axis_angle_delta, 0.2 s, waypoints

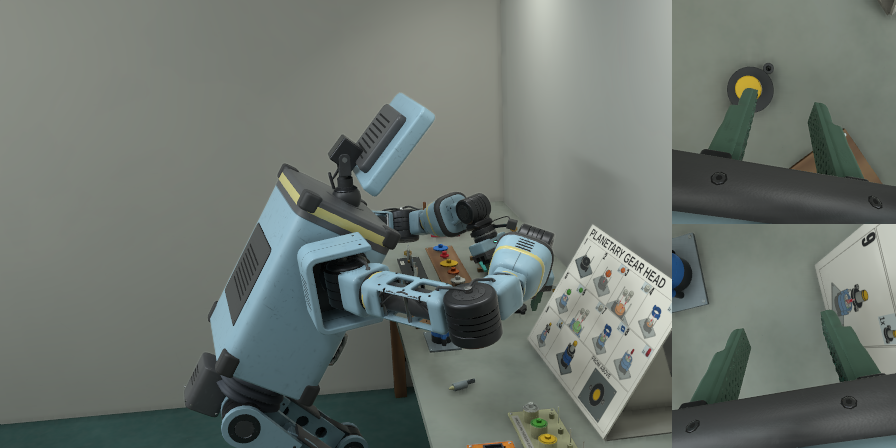R 471 -235 934, 6 48 -87, 98 -18 -3, 59. L 550 17 890, 24 -38 -89, -85 -53 0, 43. Base. Camera -234 -1737 1645, 18 94 -29, 97 -22 -8

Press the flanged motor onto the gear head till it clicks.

right position: 0.0 0.0 0.0
left position: 2.0 0.9 -0.7; rotation: 0.40 -0.03 0.91 1.2
base: 0.0 0.0 0.0
